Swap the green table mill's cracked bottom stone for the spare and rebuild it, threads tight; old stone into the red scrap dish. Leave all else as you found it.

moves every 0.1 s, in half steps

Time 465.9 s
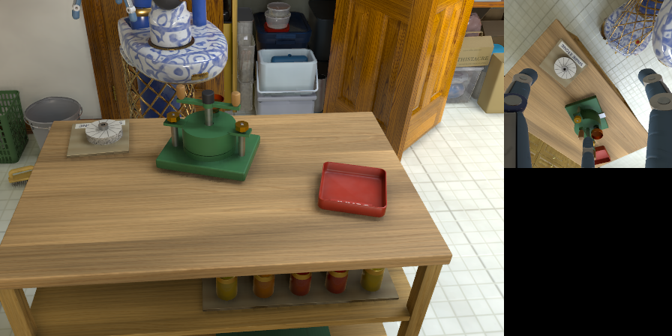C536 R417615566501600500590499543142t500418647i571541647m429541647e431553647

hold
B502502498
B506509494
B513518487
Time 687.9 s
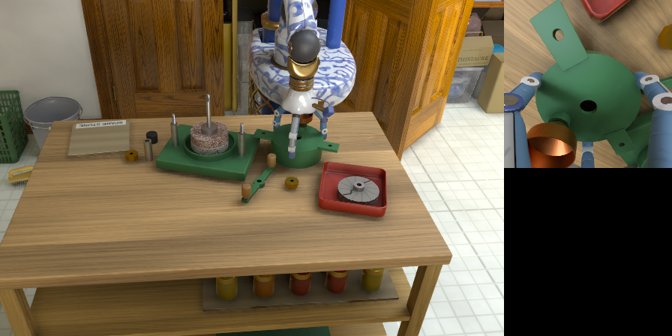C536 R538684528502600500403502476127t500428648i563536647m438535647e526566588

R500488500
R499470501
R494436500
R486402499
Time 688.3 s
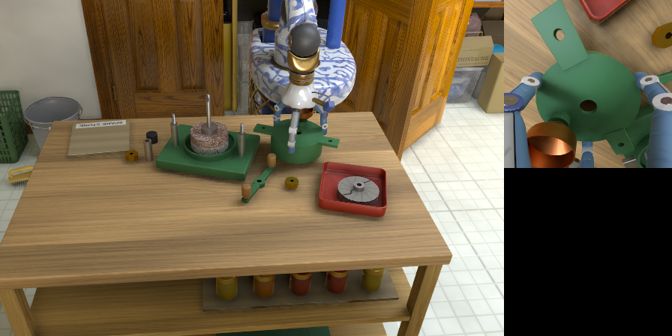C536 R537678528502600500403502476127t500428648i562536647m438534647e527563591

R470384500500498500500i445468493m555471492
R455378498
R436384496
R424392494501498501500
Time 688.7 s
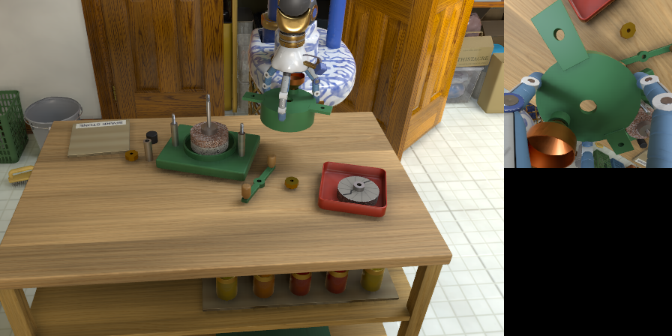C536 R528653527502600499403502475127t500428648i563536647m438535647e528557602

R411400495e481496518
R403410494500498500500
R394422494500498500500
R390434492
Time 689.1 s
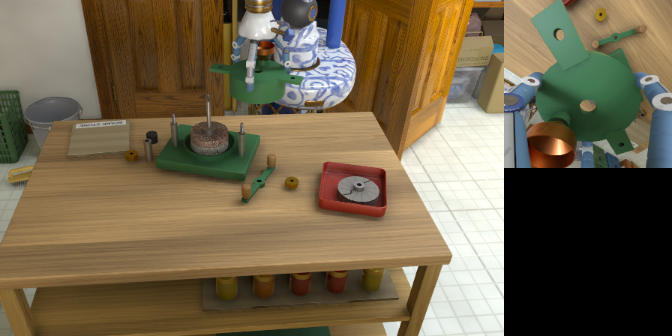C536 R508635525502600499404502473127t500428648i563536647m438535647e523557604

R383454490500498500500i445467492m556472492
R384476492500498500500
R405512494
R439548496
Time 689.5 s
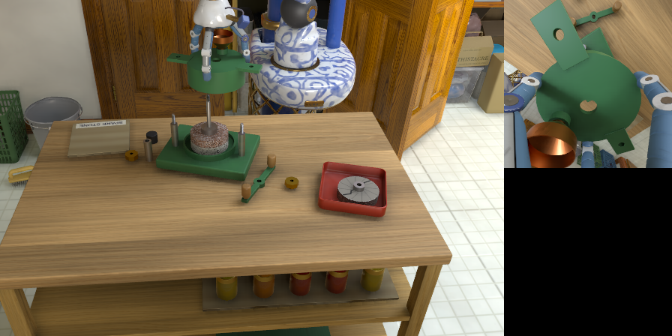C536 R484630523503600500404502472127t500428648i563536647m439535647e514563599

R470580497e471518489
R493600498
R503604500
R506594500500498500500
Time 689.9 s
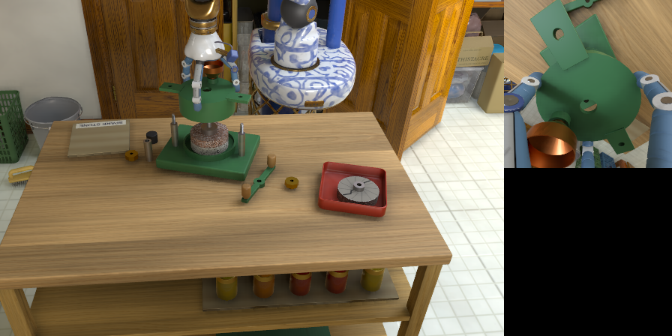C536 R480651522502600500404502472127t500428648i563536647m439535647e509567596

R503568500
R501542501
R501516501
R501502501
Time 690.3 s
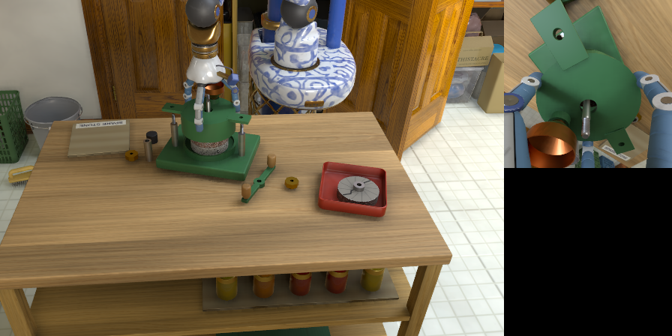C536 R481662522502600500404502471127t500428648i563536647m439535647e507569594

hold
hold
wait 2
R501496501
R501502501500496500500
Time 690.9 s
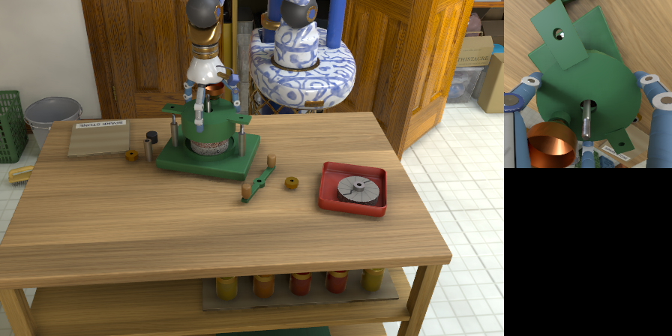C536 R481662522502600500404502471127t500428648i563536647m439535647e507569594

R501506504500494500500
R500506506499494499500
R500506503
R500506500
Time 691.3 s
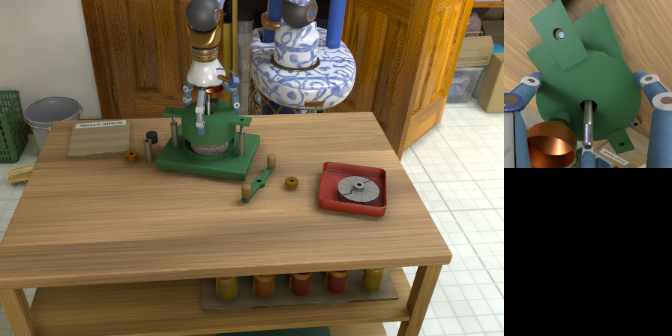C536 R481665523503600499405502468127t500428648i563536647m439535647e506569594

R500506500
R501506501
R501504501
hold
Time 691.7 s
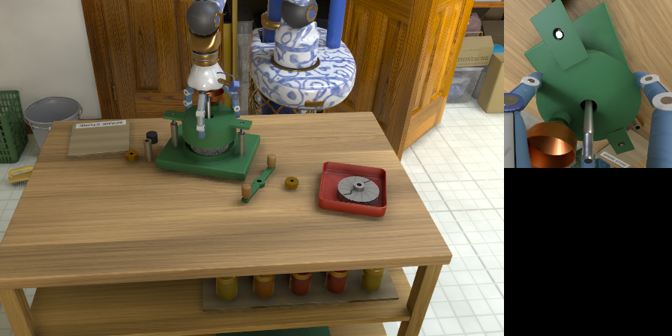C536 R481667523503600499405503468127t500428648i563536647m439535647e506570593

hold
hold
R500504500
R500514500i444469492m555472492
R500518500
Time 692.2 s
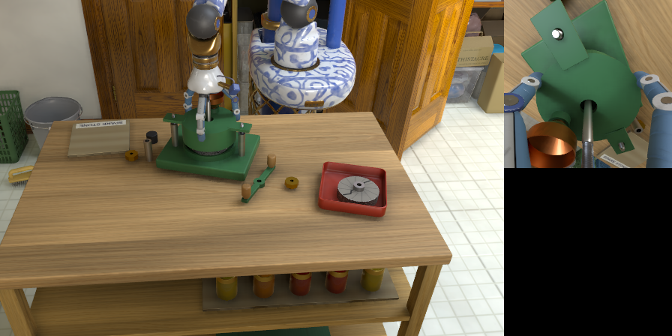C536 R481669523503600499405503468127t500428648i563536647m439535647e505570593

R500518503
R501514501
R501506501
hold
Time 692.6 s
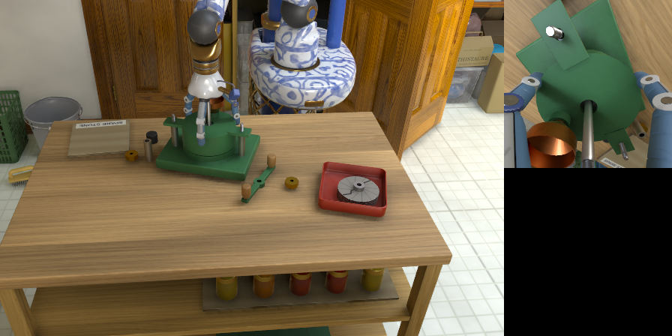C536 R481672523502600499405502468127t500429648i563536647m439535647e505571592

R500500500
hold
hold
R500496500500500500500
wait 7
R500502500t501528502i459477500m540480499
R500504500500498500500t500508501i488493502m512494502
R501504501501496499500t500499500i501500500m499500500
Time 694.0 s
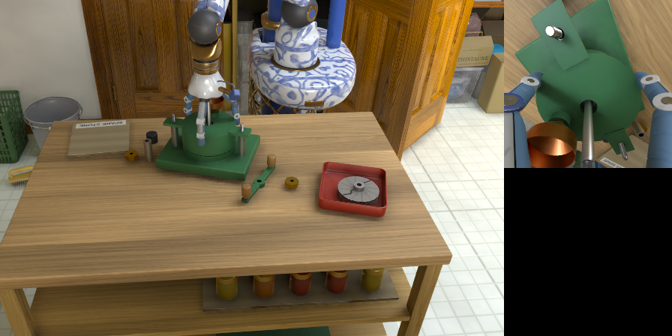C536 R481672523502600499406502467129t500428648i564537647m438536647e505571592

Rt500499500i501500500m499501500
Rt500498501i501500501m499501501
R500500500500496500500t500498501i501501501m499501501
Rt500494500i504503501m495503501
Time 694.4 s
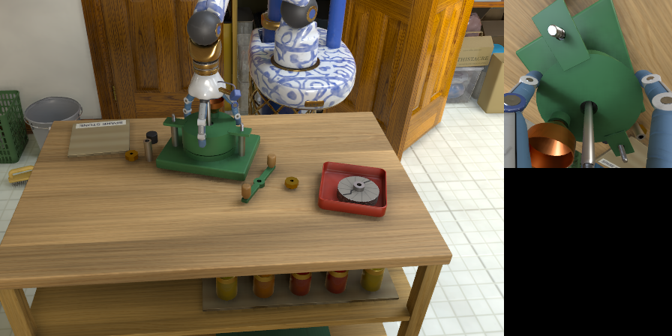C536 R481672523502600500406502465135t500424648i567538647m435537647e505572591

R500498500500498500500t500493499i504503500m494503500
R500498500500498500500
R500496500t500498499m498501499
R499486501500498500500
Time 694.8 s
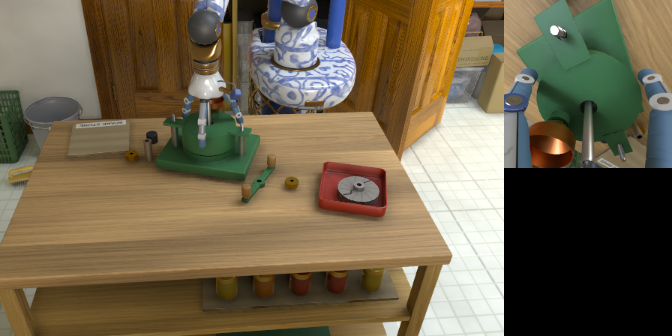C536 R481672523502600500407502464142t500418647i570540647m430540647e505572592

R499470501
R500442500
R500416500
R499396501
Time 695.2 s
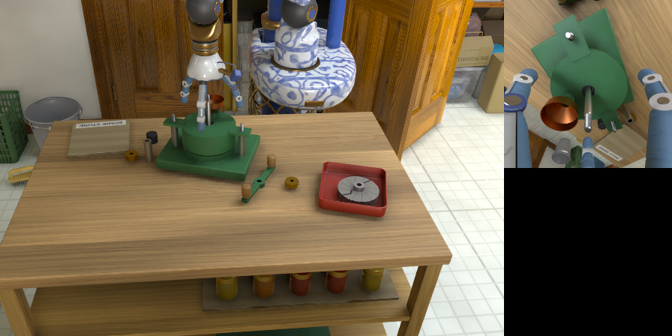C536 R481658523502600499407502463142t500418647i570541647m429540647e507568595

R497386503500496500500t500503500i498499500m503499500
R489392499500478500500t500508500i493496500m508496500
R473404497500456500500t500512500i490495500m511494500
R439426493500430500500t500510500i491495500m510494500e461526493
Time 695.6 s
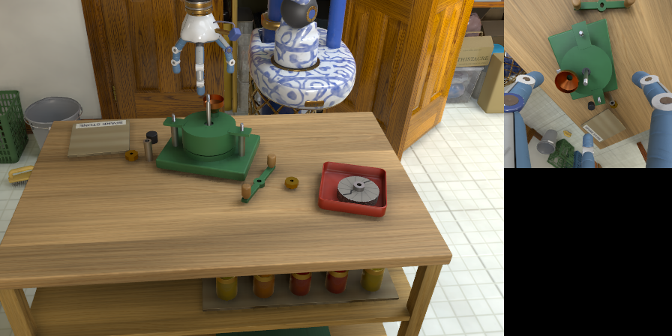C536 R477635523502600499418501443127t500428647i562536647m439535647e510565598

R408450492500406500500t500508499i491495499m510494499e437548479
R387490492500394500500t500506500i491495500m510494500
R383524490500390500500t500505500i491495500m510494500
R390556489499390501500t500506500i490494500m511494500
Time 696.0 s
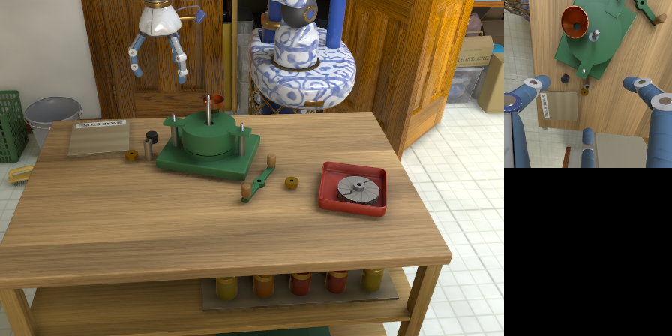C536 R454635520503600499481500402104t500436647i552530647m450529647e496578592

R399580490500388503500t500507500i491495500m511494500
R414598492500386503500t500508500i491494500m510494500
R428610493499388501500t500508500i490494500m510494500
R445618493499388501500t500509500i490494500m510494500
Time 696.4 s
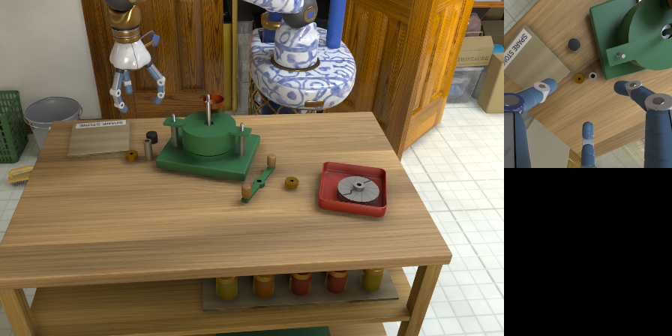C536 R437655519503600500559498419080t500446647i540523647m462522647e485597584

R458624495498388504500t500509500i490494500m510494500
R472620496497398503500t500508500i489494500m509495500
R483610496499414501500t500511500i494497500m504498500
R490588498500446503500t500512500i495497500m504498500
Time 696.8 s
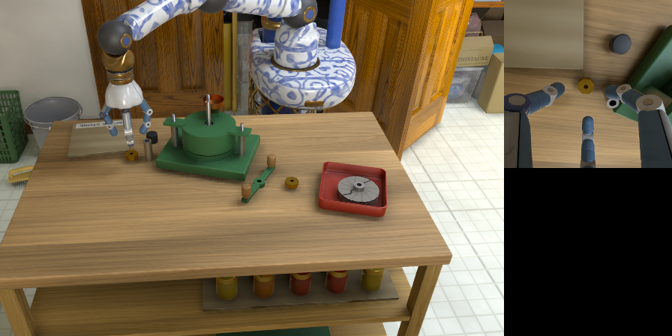C536 R432680518502600500597498475057t500458647i530517647m471517647e479609583

R497558500500476503500t500512500i496498500m502499500
R500526500t500503499i493496498m506496499e490512507
Rt500514495i479488491m520489492e493508504
Rt500502500i498499500m501499500
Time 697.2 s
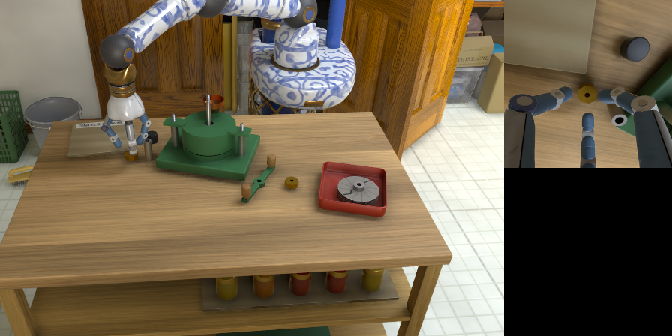C536 R431685518501600500598499480030t500471644i517510643m483510643e478612584

Rt500512497i490494496m510494496
R500502500t500497502i511506504m489506504
R499510501500498500500
R497518503
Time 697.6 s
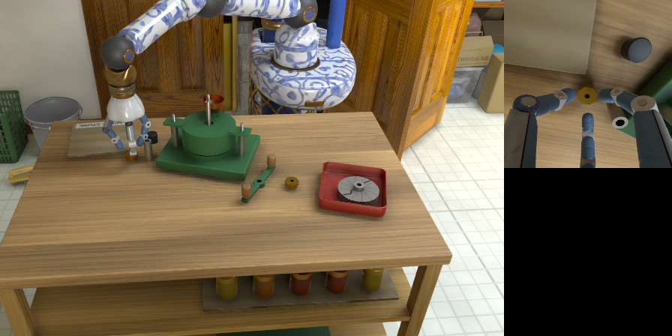C536 R431686518501600500598499481041t500470646i524514646m476514646e477612584

R497524500499498499500t500498501
R499526499499498499500
R500520500500498500500
R500512500t500502500i498499500m503498500
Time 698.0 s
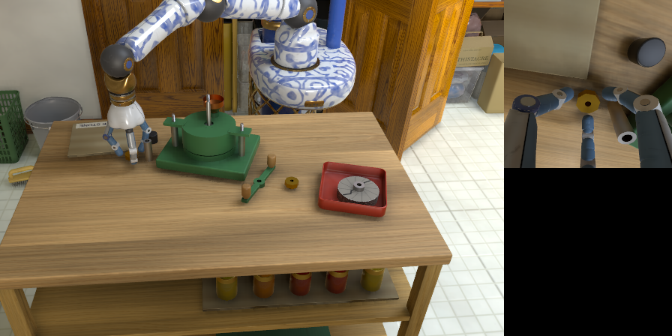C536 R431691518501600500598498482045t500469647i527515647m473515647e477615584

Rt500508500i493496500m508496500
R500502500t500512500i490494500m510494500
Rt500505499i493496498m507496498
R500498500500502500500t500501500i499499500m502499500
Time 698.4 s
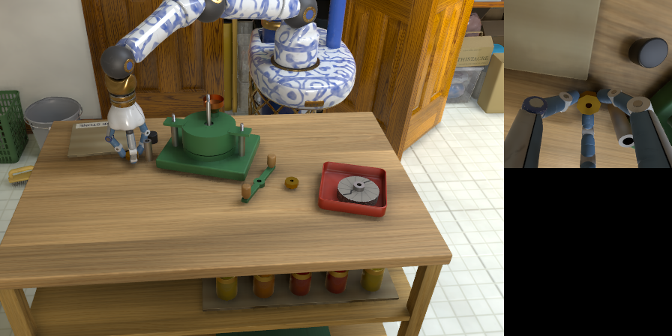C536 R431692518501600500598499482030t500477647i520511647m480511647e477615584

R500498500500504500500t500506498i492496497m508495497
Rt500515494i483490492m518490491
Rt500522489i474485484m526485483
Rt500521489i473485483m526485483
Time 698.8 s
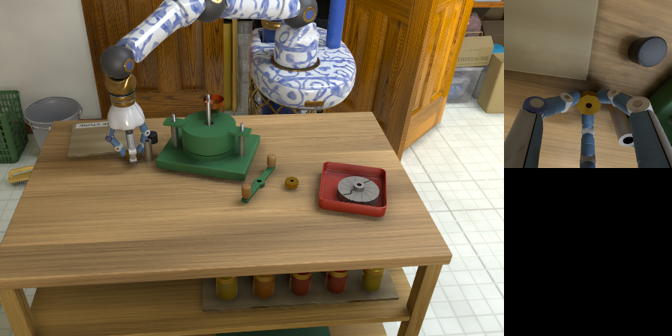C536 R431691518501600500598499480026t500480646i519511646m482510646e477615584

hold
Rt500520490m525487484
R500498500
R500488500
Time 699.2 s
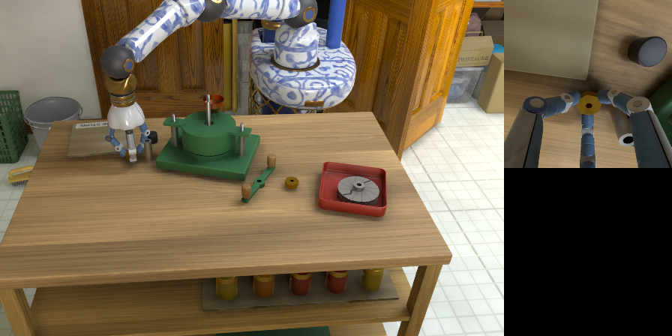C536 R431691518501600500598499480025t500480646i519511646m482510646e477615584

R500470500500498500500
R503438503500482500500
R508412503500464500500
R520390507500448500500
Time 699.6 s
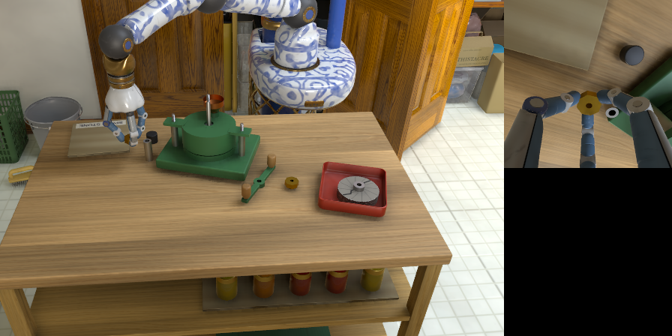C536 R432677518501600499600499498025t500480646i519511646m482510646e478609585

R534380507500436500500
R555386512500430500500
R574402516501430499500
R590430521501434499500e519422556
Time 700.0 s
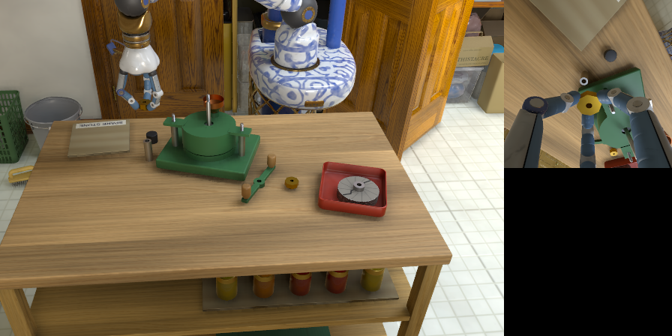C536 R445654521501600499588500547025t500480646i519511646m482510646e482592592

R594460523501442499500
R573490517501462499500
R545512511500482497500
R520516504i474484483m526488484
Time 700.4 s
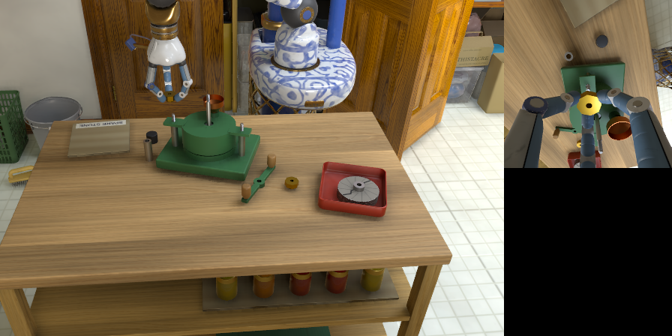C536 R458652525501600500574499567025t500480646i519511646m482510646e485582601

hold
hold
hold
R500512497
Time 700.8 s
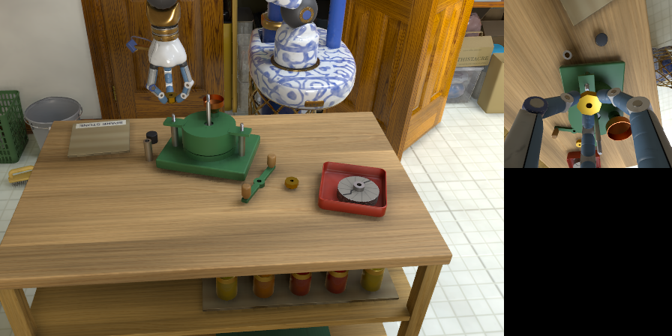C536 R458653525502600500575499567025t500480646i519511646m483510646e485582602

R500526494
R499534496
R499534499
R500526500
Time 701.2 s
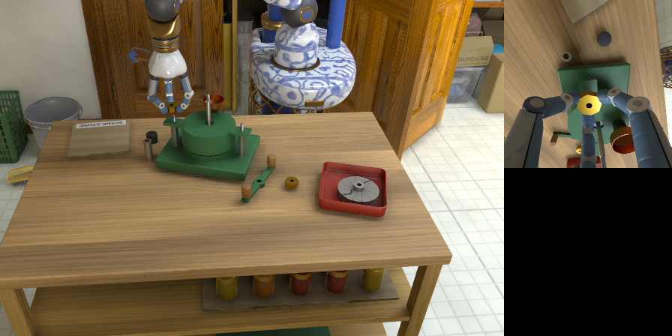C536 R458660524502600500575499566025t500480646i519511646m483510646e483584601

R503516500
R500508500
R500504500m525487485
hold
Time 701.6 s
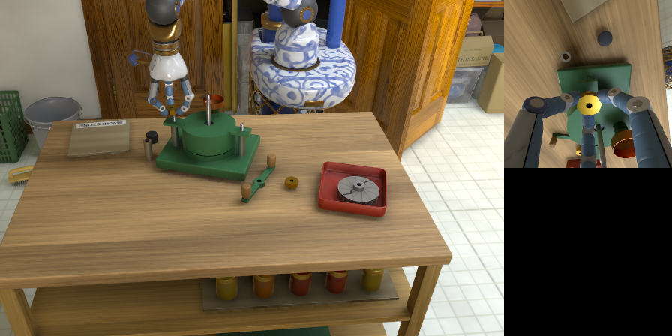C536 R458661524502600500575499566025t500480646i520510646m483510645e483584600

hold
R501502501
R503502500
R503502500
R504502502m524488486
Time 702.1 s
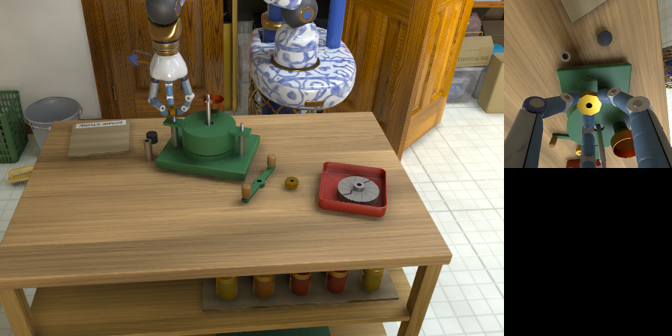C536 R458661524502600500575499566025t500480646i520510646m483510645e483584601

hold
R500500503
R496498501
R494498500i472485482
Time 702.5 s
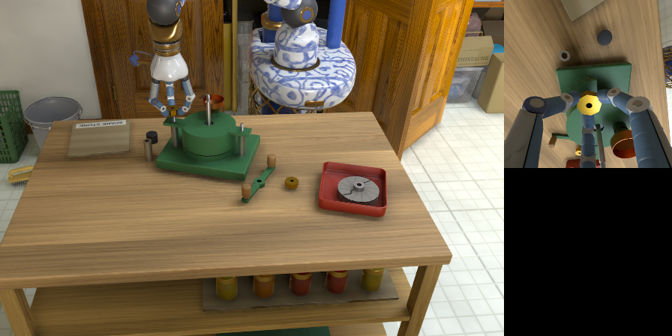C536 R459661524502600499575499566025t500480646i519510646m483510646e483584601

hold
R497500497
R500500497
hold
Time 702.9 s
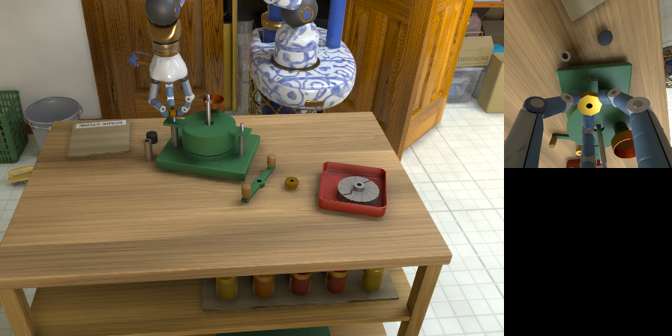C536 R458662524502600500575499566025t500480645i519511646m482510646e483585600

R503498500
R503498503
R500502503
R499504501
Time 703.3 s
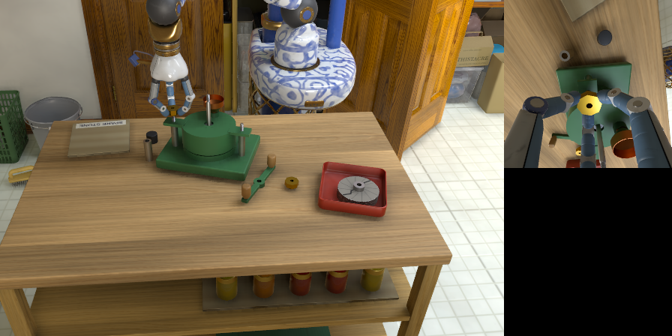C536 R459662524502600499575499566025t500480645i519511646m482510646e483584601

R497504500
hold
hold
R500500500
R500504500
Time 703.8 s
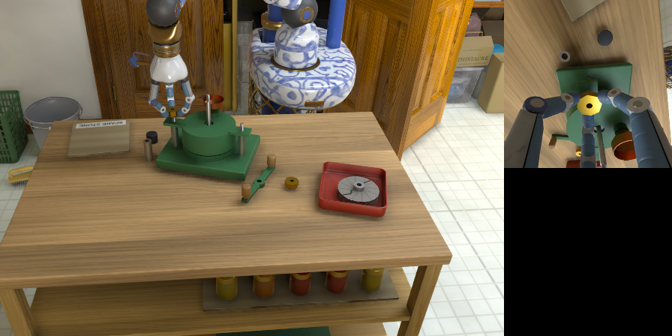C536 R458662524502600500575499566025t500480645i519511646m482510646e483585600

R500510500
R500512500
R500510500
R500510500
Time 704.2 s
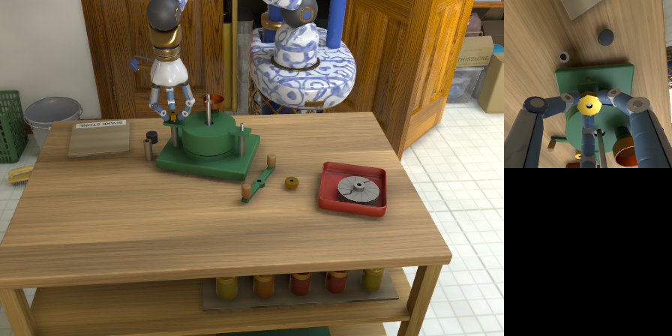C536 R459665524502600500575499566025t500480645i519511646m482510646e482585600

hold
R500498500t501518491i473484483m526488485
hold
R499500501
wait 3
R499500501500534500500
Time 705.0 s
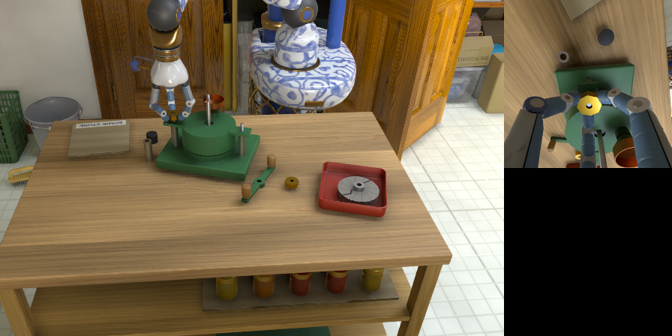C536 R459665524502600500575499566025t500480646i519511646m482510646e482585600

R499500501500572500500
R497500503500600500500
R498500504500614500500
R498500504500618500500
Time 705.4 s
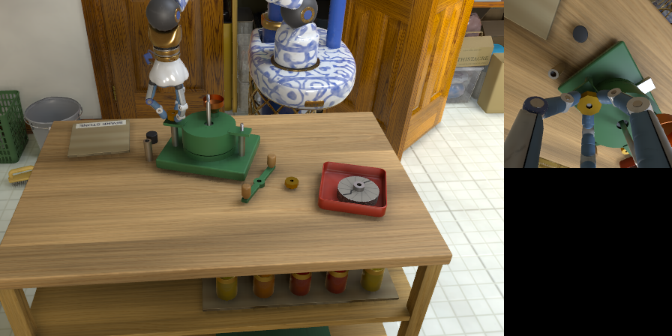C536 R458665524502600499600498506025t500480646i519511646m482511646e486582599

R500500503500620500500t501519491i473483482
R501500504503620500500e519488488
R501500504501620499500
R501500504501622499500
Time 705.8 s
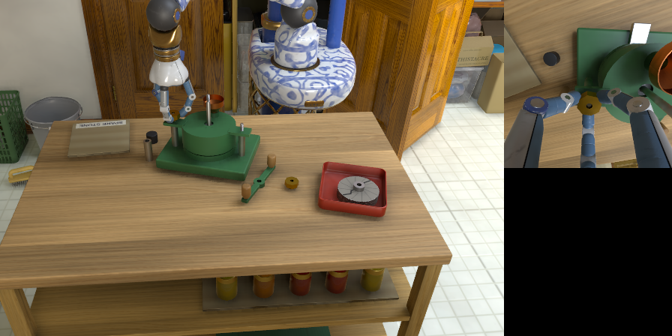C536 R458665524502600499568498426025t500480646i519511646m482511646e491579596

R503500503500620500500
R504500502503620500500
R504500502501622499500
R504500502501622499500
